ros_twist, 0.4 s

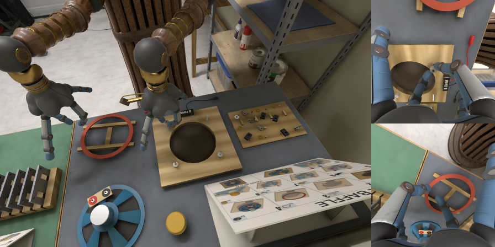R 350 -425 94, 0 0 -100, 50 86 0, 24, tips 0 -22 179, 146 0 158, 0 22 178, -146 0 158. L 471 -114 70, 0 0 -100, -82 -57 0, 14, tips 0 17 178, 130 0 169, 0 -17 178, -130 0 169. Base. Camera 860 -173 621, -53 18 -83, 39 92 -4

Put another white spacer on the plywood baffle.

right_twist: {linear: {x: 0.000, y: 0.000, z: 0.000}, angular: {x: 0.00, y: 0.00, z: 0.00}}
right_gripper: {position: 0.024}
right_thumb: {thumb_x: 0.000, thumb_y: 0.000, thumb_z: 0.000}
right_index: {index_x: 0.000, index_y: 0.000, index_z: 0.000}
right_middle: {middle_x: 0.000, middle_y: 0.000, middle_z: 0.000}
right_ring: {ring_x: 0.000, ring_y: 0.000, ring_z: 0.000}
left_twist: {linear: {x: -0.001, y: 0.001, z: -0.023}, angular: {x: 0.00, y: 0.00, z: 0.00}}
left_gripper: {position: 0.000}
left_thumb: {thumb_x: 0.000, thumb_y: 0.000, thumb_z: 0.000}
left_index: {index_x: 0.000, index_y: 0.000, index_z: 0.000}
left_middle: {middle_x: 0.000, middle_y: 0.000, middle_z: 0.000}
left_ring: {ring_x: 0.000, ring_y: 0.000, ring_z: 0.000}
cmd_vel: {linear: {x: 0.000, y: 0.000}, angular: {z: 0.000}}
